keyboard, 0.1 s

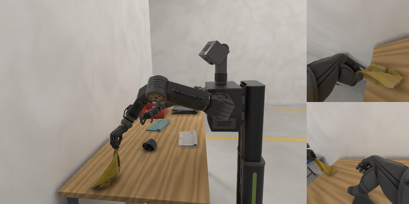R -73 480 1498, -7 53 -85, -100 0 9, 51, tips 13 7 104, 18 71 106, 3 71 105, -11 71 103, -23 70 93. L -220 477 1092, -6 99 -14, 82 13 56, 1, tips 15 -35 102, 17 -50 105, 3 -47 104, -10 -44 102, -23 -45 92. Base. Camera 676, -1 22 98, 100 6 0

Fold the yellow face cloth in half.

R> x1 L> r11 w3 e2 x1
